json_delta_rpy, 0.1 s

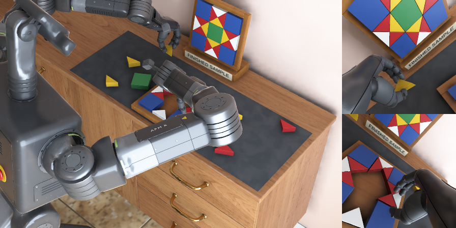R 544 -31 57, 0 0 -100, 99 14 0, 32, tips 15 22 124, 24 69 126, 6 69 125, -10 42 59, -22 41 53. L 658 213 72, 0 0 -100, -100 -7 0, 19, tips 15 -30 124, 23 -64 125, 6 -64 125, -10 -42 57, -22 -41 52. Camera -265 -959 1292, 43 54 -72, 78 -63 0

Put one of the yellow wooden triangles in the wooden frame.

{"right": {"position": {"x": 10.3, "y": -11.9, "z": 4.4}, "rotation": {"roll": 0.0, "pitch": 0.0, "yaw": -3.0}, "grip": 0.47, "thumb": {"thumb_x": 0.0, "thumb_y": -3.2, "thumb_z": 0.0}, "index": {"index_x": 0.0, "index_y": 2.9, "index_z": -0.1}, "middle": {"middle_x": 0.0, "middle_y": 2.8, "middle_z": 0.0}, "little": {"little_x": 0.4, "little_y": -0.7, "little_z": 1.1}}, "left": {"position": {"x": -0.2, "y": -0.6, "z": 0.1}, "grip": 0.05}}
